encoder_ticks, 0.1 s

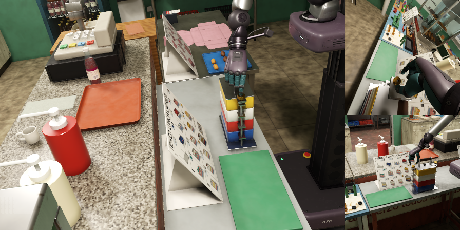R joints 7 44 40 110 14 9 -67, 446 282 275, 0 0 -100, 31 95 0, 21, tips 15 22 124, 15 72 126, 7 43 74, -10 40 66, -22 40 59. Torso joints 897. Base. Camera 688 1254 872, 1 -83 -56, -99 7 -13
2133,2550,2508,3305,2213,2154,1282,21,15,22,124,15,72,126,7,43,74,-10,40,66,-22,40,59,897,0,0,2048

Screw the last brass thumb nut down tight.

2135,2555,2510,3304,2209,2152,1277,21,15,21,124,15,72,125,7,43,74,-10,40,66,-21,40,59,897,0,0,2048
